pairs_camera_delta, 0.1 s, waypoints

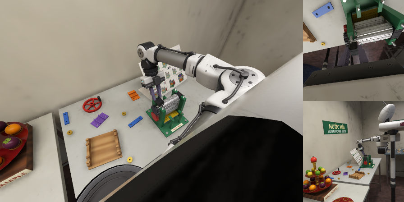R 27 -24 603, 22 85 49, 82 -43 38, 26. Base. Head -34 49. Camera 665, 0 -66 -75

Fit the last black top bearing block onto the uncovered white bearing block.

position x=+0 y=+7 z=+7 rotation rx=-0.2 ry=+0.2 rz=-0.1 grip=-26 | base forward=+0 left=+1 turn_left=+0.0
